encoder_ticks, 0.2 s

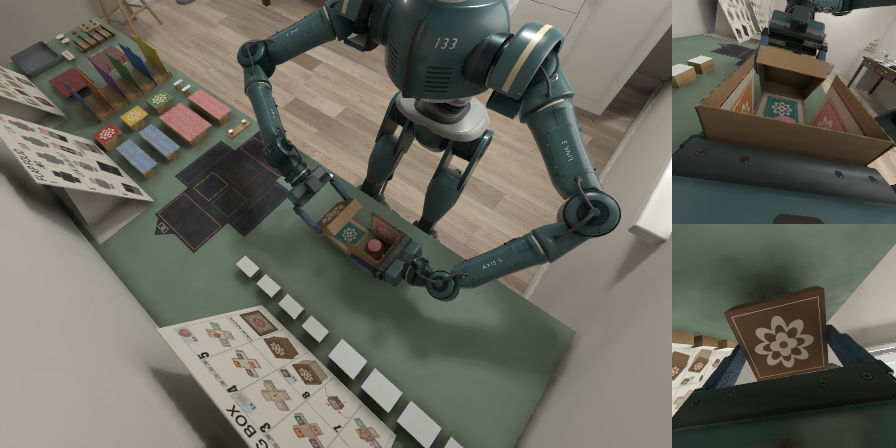R joints 74 36 -92 95 -63 39 -53, 463 15 904, -2 80 -60, -100 -1 1, 106. L joints 62 54 -92 84 -12 54 -113, 462 133 886, 2 -98 -22, -100 -2 -1, 100. Torso joints 383. Base. Camera 753 365 1643, -32 -38 -87, -67 74 -8
2891,2459,1005,3124,1331,2494,1441,106,2753,2665,1006,3006,1913,2657,762,100,383,0,0,2048

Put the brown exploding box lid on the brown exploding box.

2881,2433,999,3108,1321,2478,1447,102,2753,2665,1006,3007,1913,2657,762,95,383,0,0,2048
